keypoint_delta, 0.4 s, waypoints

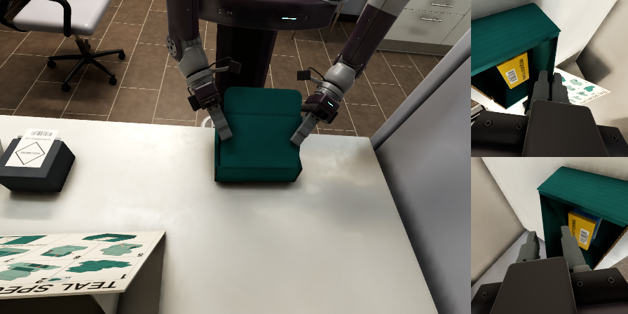R 21 474 391, 47 64 -60, -3 69 72, 35. L 205 479 390, -51 60 -61, 3 -70 -71, 8. Base. Camera 607, 8 83 56, 99 -10 0

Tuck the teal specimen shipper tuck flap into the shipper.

R455453501494535525494516529 L499501500500501503500495497 B500500500
